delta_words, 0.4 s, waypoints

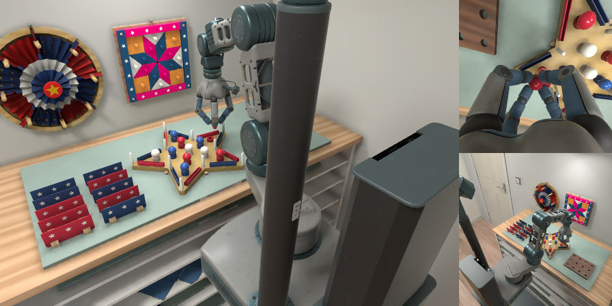R -57 522 1013, 1 100 0, -100 1 -9, 21, tips 0 -19 156, 20 0 157, 0 21 157, -20 0 157. Base. Camera 630, -1 55 84, 100 1 0

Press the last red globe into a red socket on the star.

R left 17 down 26 near 9 ccw 2 close 15t500519489i470500481m500471482r529500482 B500500500
